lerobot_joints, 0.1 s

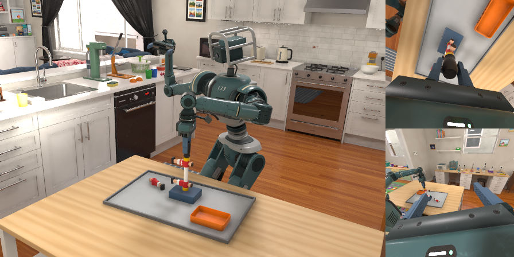R joints 38 66 44 112 -60 88 -12, 298 -358 557, 67 73 -7, 73 -65 21, 110. L joints 105 61 -94 90 -83 98 166, 481 360 234, 0 0 -100, 69 73 0, 35. Torso joints 399. Base. Camera 1136 1557 792, -47 -82 -32, -87 48 4
{"right_j1.pos": 37.8, "right_j2.pos": 65.6, "right_j3.pos": 44.3, "right_j4.pos": 112.5, "right_j5.pos": -60.0, "right_j6.pos": 88.0, "right_j7.pos": -11.9, "right_grip.pos": 100, "left_j1.pos": 104.7, "left_j2.pos": 60.7, "left_j3.pos": -94.3, "left_j4.pos": 90.3, "left_j5.pos": -82.9, "left_j6.pos": 98.4, "left_j7.pos": 166.4, "left_grip.pos": 32, "t1.pos": 399.2, "forward.pos": 0.0, "left.pos": 0.0, "turn_left.pos": 0.0}

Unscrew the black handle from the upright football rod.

{"right_j1.pos": 37.8, "right_j2.pos": 65.6, "right_j3.pos": 44.3, "right_j4.pos": 112.5, "right_j5.pos": -59.9, "right_j6.pos": 88.0, "right_j7.pos": -11.9, "right_grip.pos": 100, "left_j1.pos": 104.7, "left_j2.pos": 60.7, "left_j3.pos": -94.3, "left_j4.pos": 90.3, "left_j5.pos": -82.8, "left_j6.pos": 98.5, "left_j7.pos": 166.5, "left_grip.pos": 41, "t1.pos": 399.2, "forward.pos": -0.2, "left.pos": 0.0, "turn_left.pos": 0.0}
